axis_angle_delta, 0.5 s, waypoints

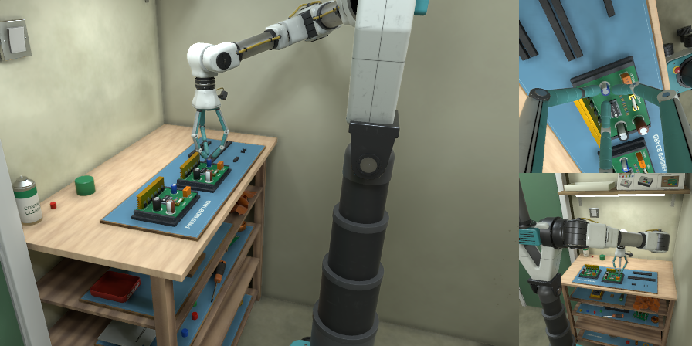R 477 -286 72, -5 5 -100, -64 77 6, 19, tips 0 -15 198, 14 9 199, -14 9 199. Base. Camera 17 828 567, 23 -88 -42, -96 -27 3

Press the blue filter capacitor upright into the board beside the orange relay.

position: 0.0 0.0 1.4; rotation: 0.07 0.97 0.23 0.2; gripper: 3.4; thumb: 0.0 -1.1 0.1; index: 0.8 0.4 0.0; middle: -0.8 0.5 0.0
base: 0.0 0.0 0.0
